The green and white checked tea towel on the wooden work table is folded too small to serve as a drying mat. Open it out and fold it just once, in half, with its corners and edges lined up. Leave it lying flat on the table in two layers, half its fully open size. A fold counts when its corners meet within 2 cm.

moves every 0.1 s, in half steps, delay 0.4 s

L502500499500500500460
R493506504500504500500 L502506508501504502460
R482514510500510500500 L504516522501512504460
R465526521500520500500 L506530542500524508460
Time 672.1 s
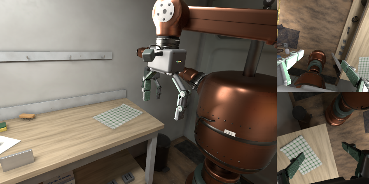C519 R522583473500600500554500416138e551534553 L518550353500600500446500584138e602498324

R450538530500528500500 L510542560502534512460
R439546535500534500500 L511552572502540514460
R436550536500536500500 L512556576502542514460
R434550537501538502500 L510556576502544514460
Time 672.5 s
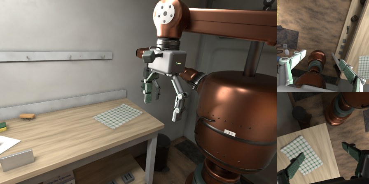C519 R520584474500600500552500414138e551534553 L518551355499600500449499586123e602498324

R434548539501538502500 L510556576505544515460e498516486
R436548538501538502500 L513556578505544515463
R436548538501536502500 L513554578505542515500
R436550536501536502500e493506498 L513556578502542514500
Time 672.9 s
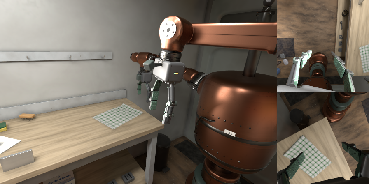C519 R510592479501600500534500406138e552536555 L520560367491600502470496595087e603500320

R434548537501536502500e488510495 L512556576502542514500
R434548537501536502500e484504490 L513556578502544514500
R434548537501536502500e486492488 L513554578505544515500
R436550536501536502500 L512556576505544515500
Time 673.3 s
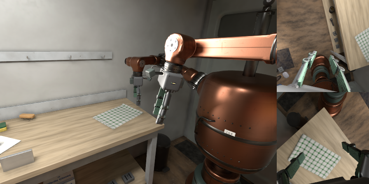C519 R499601486501600500512500401138e552536555 L522570380483598507496492600050e602503318

R436550536501538502500 L512556576505542515500
R438550535501536502500 L511558578504542513500
R439552535501534502500 L512556580503542516500
R445554531499532502500 L513560584503544516500
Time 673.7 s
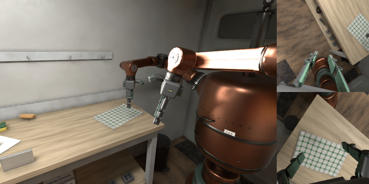C519 R488609492501600500490500400138e550536553 L524579394478597513522492597045e599507318

R452560527501528502500 L515562585503544516500e465538521
R458564521501524502500e468472457 L515568592504544513500e460542527
R466570519501520502500e464468450 L516570595504544513500
R473564514499518502500e466470450 L514564590504538513500
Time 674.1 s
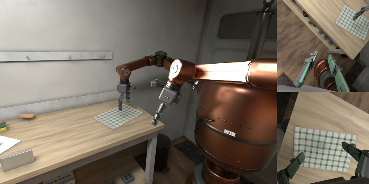C519 R477618499501600500469501405138e546532548 L526589407473594520547494588045e594514319

R480554510499514502500 L514554573503532511500
R489536505 L511534549502520508500
L505518524
hold
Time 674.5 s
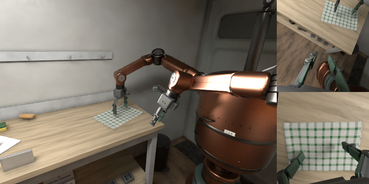C519 R469630502501600500456501410138e539527541 L528601423472592529568497573045e587521324

hold
hold
hold
R500500500
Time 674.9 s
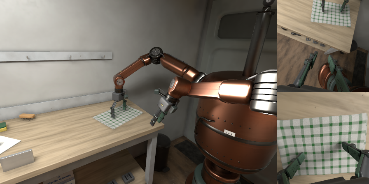C519 R467636504500600500452500412138e535525535 L529607431472590533576500564045e582526329

R500502500
R500510500 L502498499
R502516499
R502518499
R502512499
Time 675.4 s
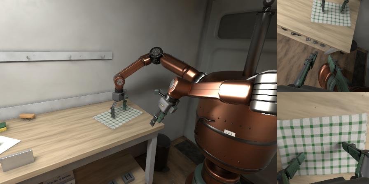C519 R467636504500600500452500412138e536525535 L529607431472590533576500565045e582527328

R500508500
R500506500500502500500
R500506500500506500500
R502506499500514500500 L500500500
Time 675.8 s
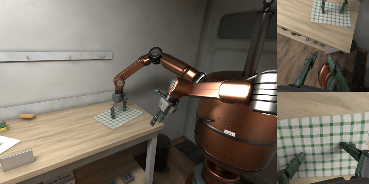C519 R467638504500600500452500412138e535525534 L529607431472590533576500565045e582527328

R502506499500524500500
R502506499500536500500
R502506501500550500500
R502504501500562500500
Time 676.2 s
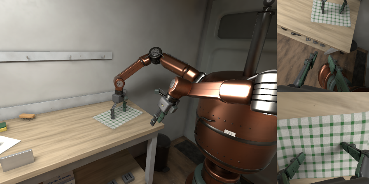C519 R467639504500600500450500413138e534525533 L530607431472590533576500565045e582526328

R502504501500570500500
R502506501500574500500
R502506501500576500500
R501504502500574500500
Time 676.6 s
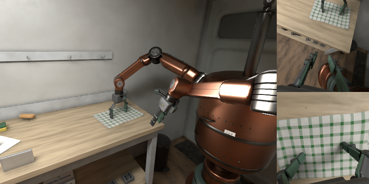C519 R467639503500600500433500426138e534524532 L530607431472590533576500565045e582527329

R501504502500566500500
R501504502500554500500
R502506501500534500500
R502504501500518500500
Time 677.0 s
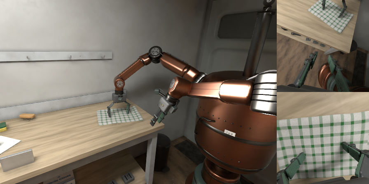C519 R467639503500600500409500460138e533523531 L530607431472590533576500565045e582527329

hold
hold
hold
hold
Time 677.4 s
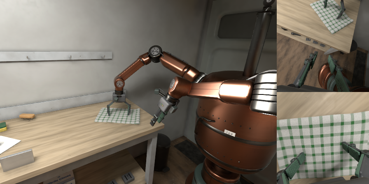C519 R467639503500600500401500487138e533522530 L530607431472590533576500565045e582527329

R502506501500510500500
R502506501500522500500
R502506501500542500500
R502506501499558498500
R502506499499572498500
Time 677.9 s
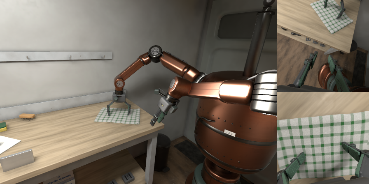C519 R467639503500600500401500488138e533522530 L529607431472590533576500565045e582527329

R502506501499578498500
R502504501500582500500
R503504503500582500500
R502506501500584500500
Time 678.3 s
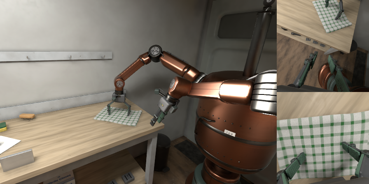C519 R467639503500600500401500512138e533521529 L530607431472590533576500565045e582527329

R502506501500584500500
R502504501499580498500
R502504501499574498500
R502506499499566498500
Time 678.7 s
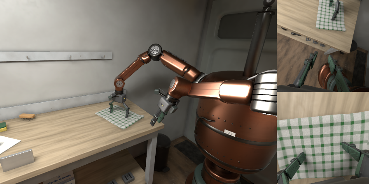C519 R467639503499600500417500555138e532519526 L529607431472590533576500565045e582527329

R504506493500560500500
R506506486500554500500
R508506477500552500500
R509506468499552498500
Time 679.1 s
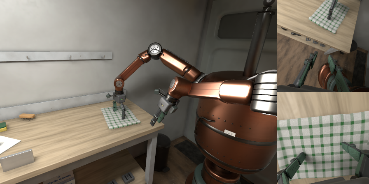C519 R467639503500600500445500584138e531516523 L529607431472590533576500565045e582527329

R511506459499552498500
R513504452499552498500
R514504448498552501500
R515504445498552501500
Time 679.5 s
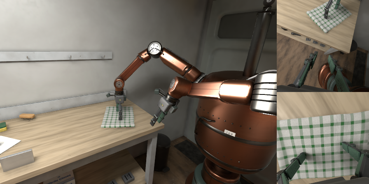C519 R468639501499600500478499598138e530514518 L530607431472590533576500565045e582527329

R514504443498552501500
R514506443498552499500
R513506446498552499500
R512504450498550501500
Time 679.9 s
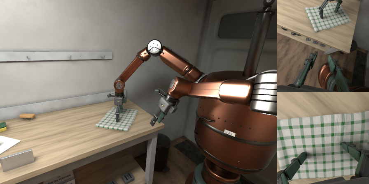C519 R469639493500600501508499600138e528511510 L529607431472590533576500565045e582527329

R511504455498550501500
R511506461498546501500
R510506470496540501500
R506506479498528501500
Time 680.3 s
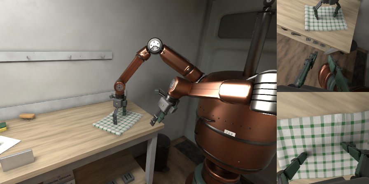C519 R471639484500600501537499593138e527508501 L529607431472590533576500565045e582527329

hold
hold
hold
R500498500500500500500
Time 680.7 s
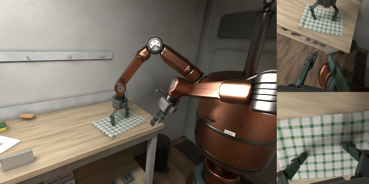C519 R473639478500600501560499580138e527507497 L530607431472590533576500565045e582527329

R500488500498500501500
R504478499496498501490e513496536
R513466500494480502490e523494562
R521458502494458502460e529504589
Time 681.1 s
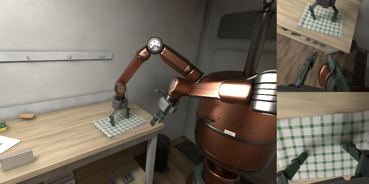C519 R473639477500600501563499578138e526507497 L530607431472590533576500565045e582527329

R528462502494438500500e530518606
R521476500496448499500e520522582
R513490500498470499460
R504498499500492500460
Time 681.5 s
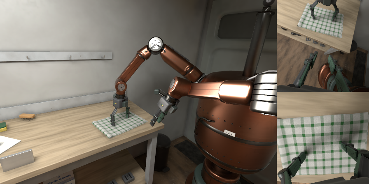C519 R474636477500600500558500582129e528506502 L529607431472590533576500565045e582527328

R501500498500500500460
R502500499500500500460
R502500501500500500466
hold
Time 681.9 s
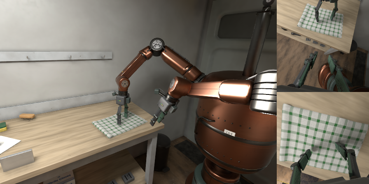C519 R477632478500600497534503594093e532509517 L529607431472590533576500565045e582526328

hold
hold
R508496500498484501500
R515492502498466501500
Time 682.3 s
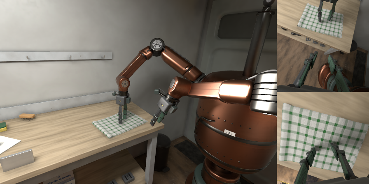C519 R477632478500600497534503594057e533509517 L529607431472590533576500565045e582527329

R525486501496440499500
R532482501496424499500
R535480500494414500500
R538480501494412500500
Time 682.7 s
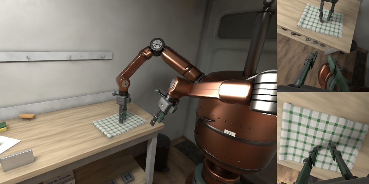C519 R477632477500600497533503594045e533509517 L529607431472590533576500565045e582526329

R539480503493412498500
R539480503493410498500
R538484501492410500500
R538486501490412501500e523568568
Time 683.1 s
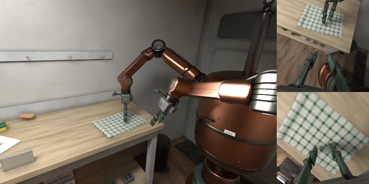C519 R483629478502600494487506599045e536512526 L529607431472590533576500565045e582527328

R540494501489416503500e524610580
R538498501489420503500e526636586
R539502505487420506500e528638573
R539502503485418505500
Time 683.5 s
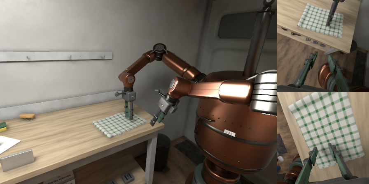C519 R488626478505600492444510582045e540518536 L529607431472590533576500565045e582527328

R540502502485414505500
R540502502483412505500
R542502502483412507500
R540502502483412507500
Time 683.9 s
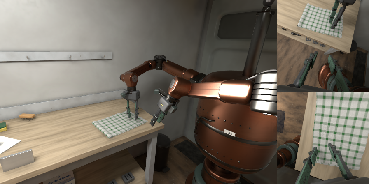C519 R495625478508599487409512539045e545539550 L529607431472590533576500565045e582527328

R540504502483412507500
R539508505483414505500
R531514507485426505500
R524518510487442506500
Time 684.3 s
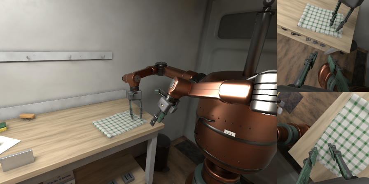C519 R502626479512598482401510487045e550553556 L529607431472590533576500565045e582527328

R512516507493464504500
hold
R502502501500494500500
hold
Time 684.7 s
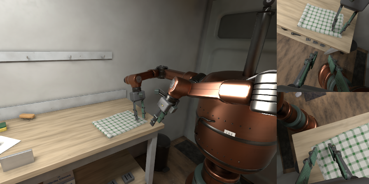C519 R508627480517596480418503442045e553561559 L529607431472590533576500565045e582527329

hold
hold
R501502496
R500506494
R500510492
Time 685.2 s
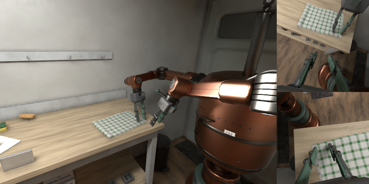C519 R509629481518596480426500433045e554564560 L529607431472590533576500565045e582527329

R500512494
R501512498e498496499
R502512499
R502514499
R502514499
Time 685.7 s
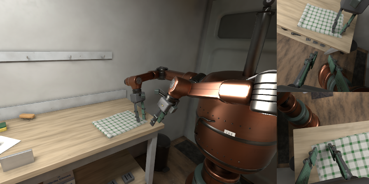C519 R509630480518596480426500433045e554563559 L529607431472590533576500565045e582527329

R500514500
R500514500
R500498500
R500498500
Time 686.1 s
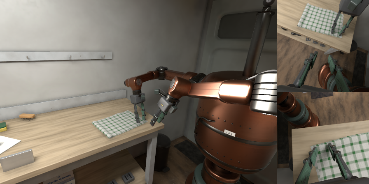C519 R509632480518596480426500433045e554563559 L529607431472590533576500565045e582527329

hold
hold
hold
hold
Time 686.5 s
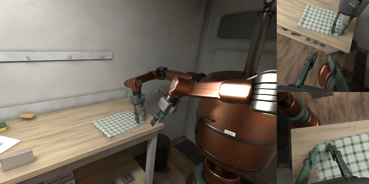C519 R509633480519596480426500433046e553563559 L530607431472590533576500565045e582527329

hold
hold
hold
R499502498500500500490
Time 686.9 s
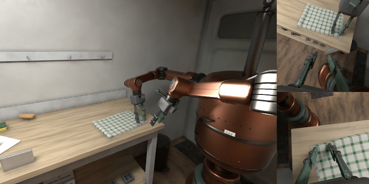C519 R509633480518596480426500433045e553563559 L529607431472590533576500565045e582527329

R499502498500500500490
R497502497500500500490
R497502497500500500490
R497502497498500501490
R497502497498500501490
R499502496500500500490
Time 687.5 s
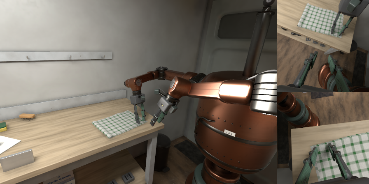C519 R509633480519596480426500433042e553563559 L529607431472590533576500565045e582527329

R499502496500500500490
R499498498500500500490
R499496498500500500493
R499494498500500500494
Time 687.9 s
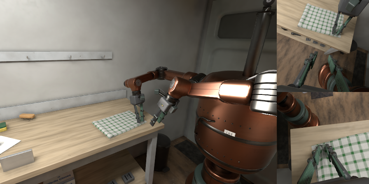C519 R509633479519596479426500433025e553563559 L529607431472590533576500565045e582527329

R497496497
hold
R498498499
R499498498
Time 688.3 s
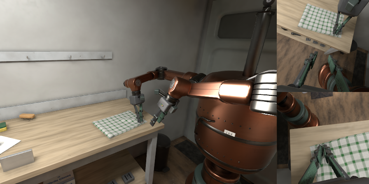C519 R508633479519596479426500433007e552563558 L529607431472590533576500565045e582527329

hold
hold
hold
R490492503494508502500 L495506518
